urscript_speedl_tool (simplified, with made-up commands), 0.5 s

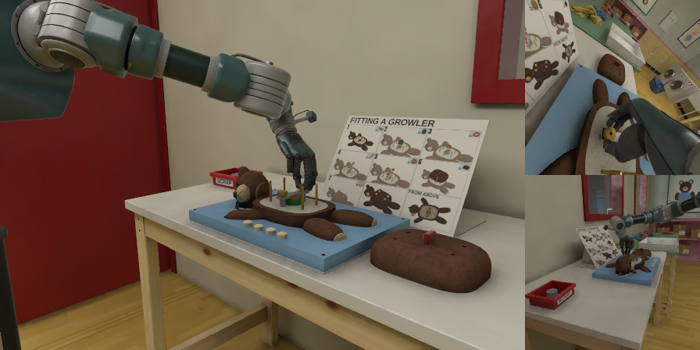R 100 236 1019, 0 100 -1, 45 -1 -89, 20, tips 14 30 124, 23 67 126, 5 64 126, -10 43 56, -22 41 51. Base. Camera 308, 0 20 98, 100 2 0

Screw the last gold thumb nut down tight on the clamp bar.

speedl(in_tool([-0.004, 0.000, 0.001, 0.00, 0.00, -1.62]), a=5)
rq_move(159)
set_thumb([0.002, -0.019, 0.000])
set_index([0.002, 0.007, 0.000])
set_middle([0.002, 0.016, 0.000])
set_ring([0.000, -0.007, 0.016])
set_little([0.001, -0.004, 0.011])
set_base([0.000, 0.000, 0.000])
